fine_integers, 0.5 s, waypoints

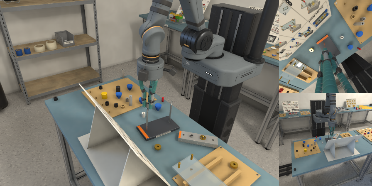R 437 44 155, 0 0 -100, 0 -100 0, 16. Base. Camera 890 628 678, -48 -69 -54, -83 56 2
43704,4368,15533,-31413,3,-36,1587,0,0,0

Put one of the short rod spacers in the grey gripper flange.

43804,4129,14010,-31417,12,-37,959,-7,-18,1
